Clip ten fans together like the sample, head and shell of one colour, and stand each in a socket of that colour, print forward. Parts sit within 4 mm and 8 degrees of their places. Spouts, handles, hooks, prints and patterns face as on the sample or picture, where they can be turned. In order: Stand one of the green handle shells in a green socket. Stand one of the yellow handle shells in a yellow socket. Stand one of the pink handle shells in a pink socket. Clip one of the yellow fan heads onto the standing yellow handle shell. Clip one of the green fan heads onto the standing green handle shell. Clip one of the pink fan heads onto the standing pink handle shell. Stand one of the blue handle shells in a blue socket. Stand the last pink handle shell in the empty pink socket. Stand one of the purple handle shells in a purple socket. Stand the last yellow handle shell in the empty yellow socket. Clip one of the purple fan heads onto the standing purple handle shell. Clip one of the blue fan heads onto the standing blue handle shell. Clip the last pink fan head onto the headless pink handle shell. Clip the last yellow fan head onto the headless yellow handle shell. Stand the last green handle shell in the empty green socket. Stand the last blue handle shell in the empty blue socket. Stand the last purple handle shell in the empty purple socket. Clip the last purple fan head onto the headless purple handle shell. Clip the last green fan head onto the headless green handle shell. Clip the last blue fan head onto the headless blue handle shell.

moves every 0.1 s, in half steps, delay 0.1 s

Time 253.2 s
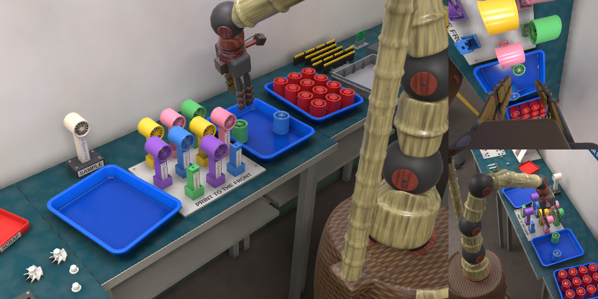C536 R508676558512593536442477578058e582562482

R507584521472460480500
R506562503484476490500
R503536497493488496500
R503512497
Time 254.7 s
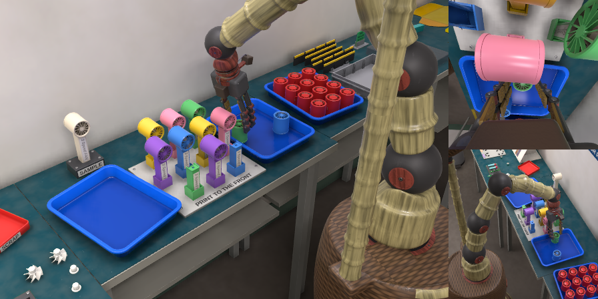C536 R509700563518596521423500564058e565570497

R503512497
hold
R503496500
R503496500500500500482
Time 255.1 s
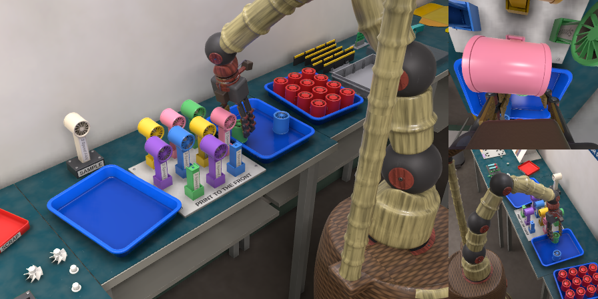C536 R509703562518596521423500564058e564571498

hold
hold
hold
hold
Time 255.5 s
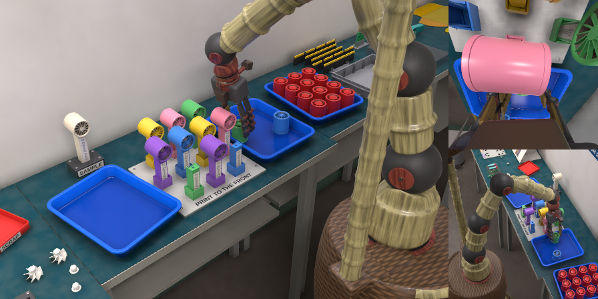C536 R509703563518596521423500564049e563571498

hold
hold
hold
hold
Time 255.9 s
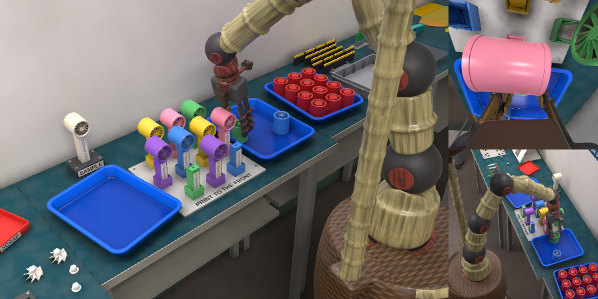C536 R509703563518596521423500564047e564571498

R503496500500500500490
hold
hold
hold
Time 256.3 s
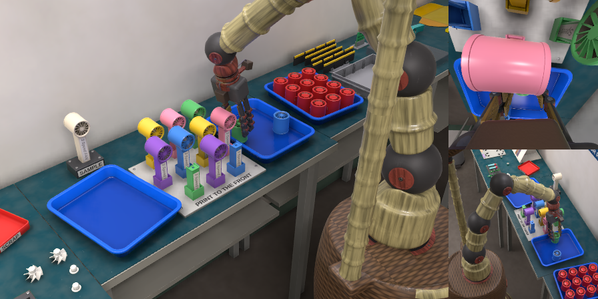C536 R509703563518596521423500564047e563571499

hold
hold
R501474499
R501446499501502501500
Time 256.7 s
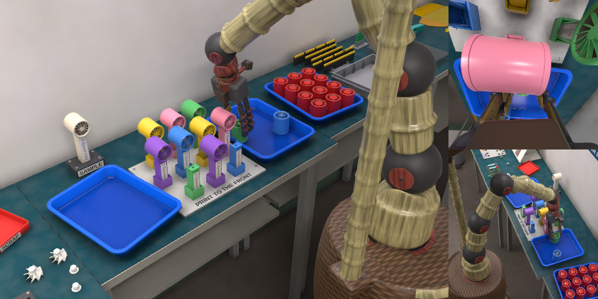C536 R509702563518596521423501564047e563571499

R501410499511510506500
R503388497521520510500
R500372492532534521500
R494372480541544530500
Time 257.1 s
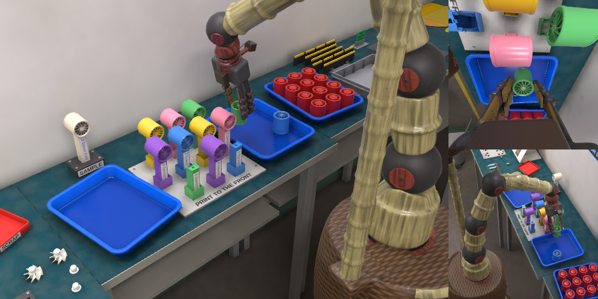C536 R509684563515594530430489571047e572566491

R485392453542548540500
R474418431541548547500
R468456416535546553500
R467484415528542554500
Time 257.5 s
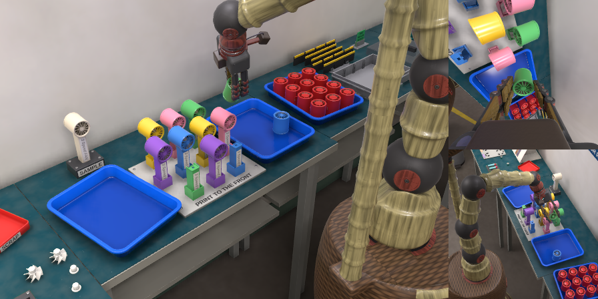C536 R504663550501582557471446579047e591561475

R467500418524538558500
R467506418519534562500
R468510414515530567500
R468510408511528574500
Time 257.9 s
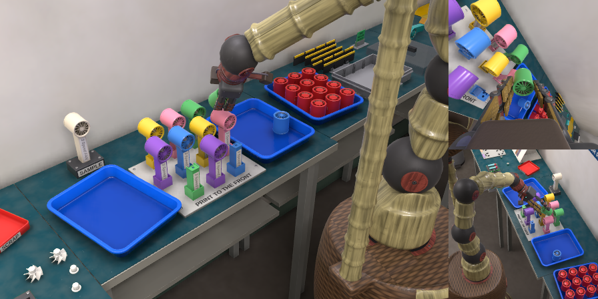C536 R496664532483569571517431571047e597562471

R467512406507524578500
R467514406502518579500
R464516406498514581500
R461526401492508583500
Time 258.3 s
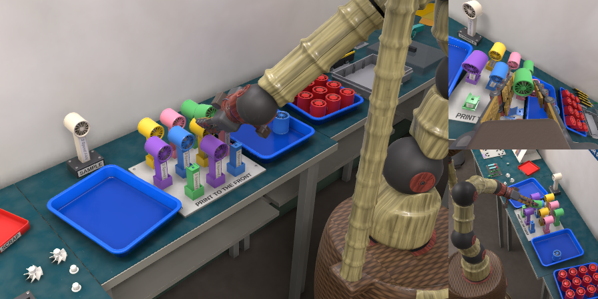C536 R490667515463552577557447563047e597564470

R462538402488504582500
R471556422485498571500
R480564449487496555500
R493556476491496534500
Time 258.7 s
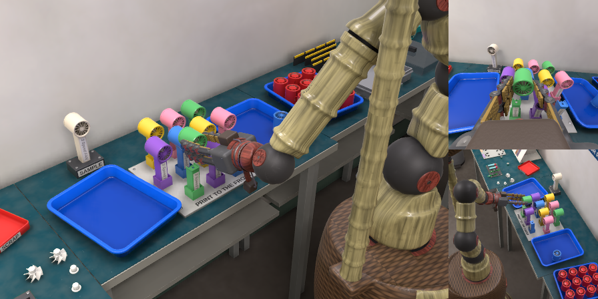C536 R483676497442532575576489564047e588572466

R500538494494498517500
R504516501
R504504501
R503498500
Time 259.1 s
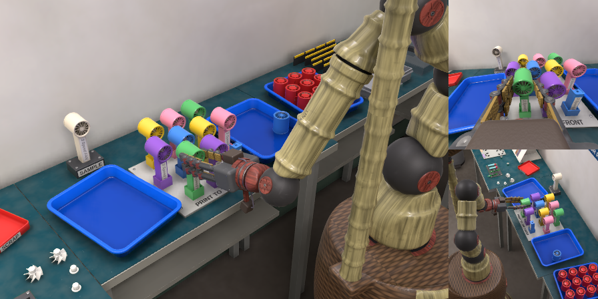C536 R482683496437528573576500565047e581577464

hold
hold
hold
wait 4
R504500499
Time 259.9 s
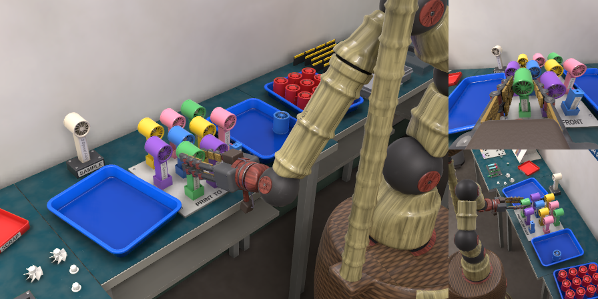C536 R482684496438528573576499565047e581577464

R506504497503502500500
R506508497
R501508499
R503508500
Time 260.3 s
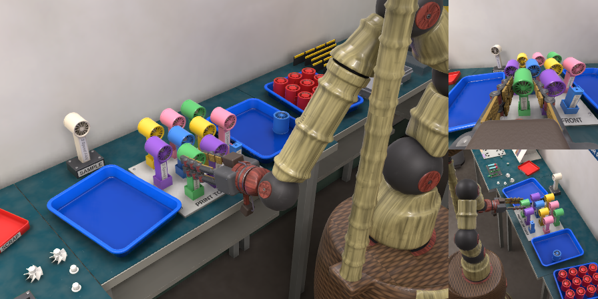C536 R482686495438527574576498564047e579578463

R503510500499500499500
R503512500
R503516500497500497500
hold
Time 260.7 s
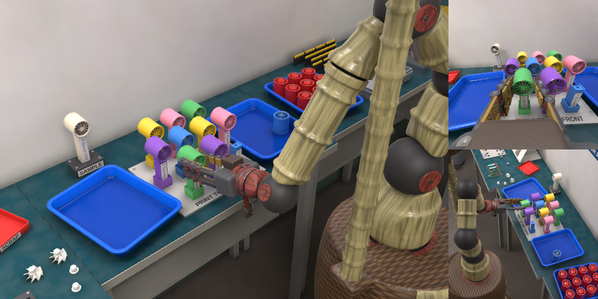C536 R482687495438527574577499564047e578579462

hold
R501508501
R503498503499500499500
R503490503
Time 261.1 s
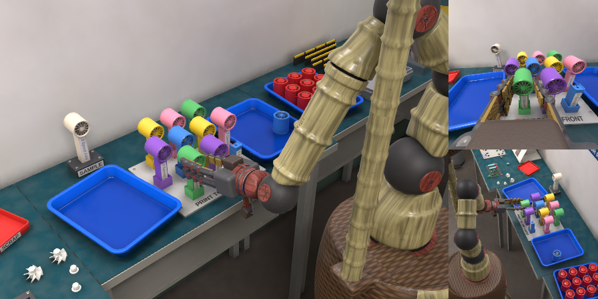C536 R482686495438528574577499564047e578579462

R503484503
R504484501501500501500
hold
hold
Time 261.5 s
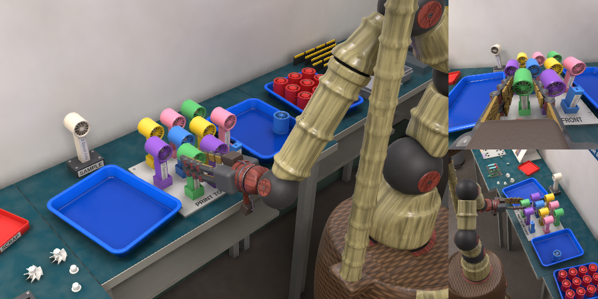C536 R482685495438528573576499564047e580578463

hold
hold
R503504500
R503510500503500500510
R503508500503500500507
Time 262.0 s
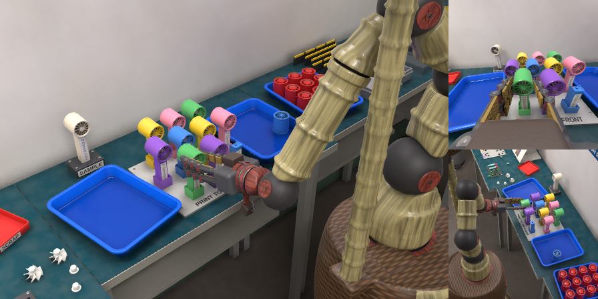C536 R482686495438528574576499564047e580578463

hold
hold
hold
hold
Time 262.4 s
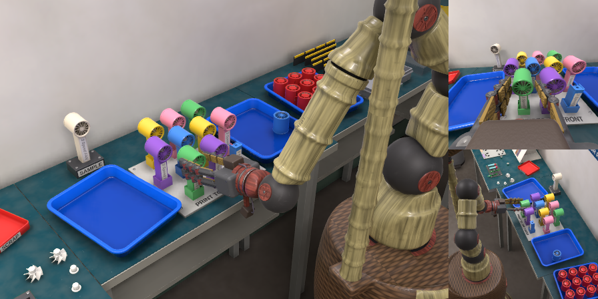C536 R482687496438527574576499564054e578579463

hold
hold
hold
R513480487
R523458475500500494500
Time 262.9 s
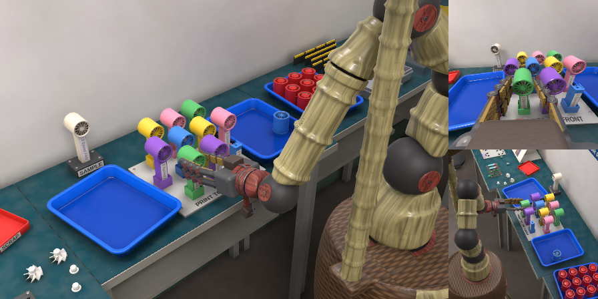C536 R483686495438527574576498564054e579578463

R526424472504502479500
R524400482509504463504
R524388504510504448500
R530396533512502435500
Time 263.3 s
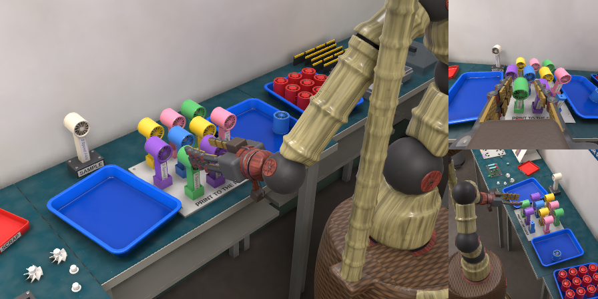C536 R487671491445535576575482563054e590572466

R546436570510496422500
R565484597509490415500
R573518608505482414500
R572532604499476414500
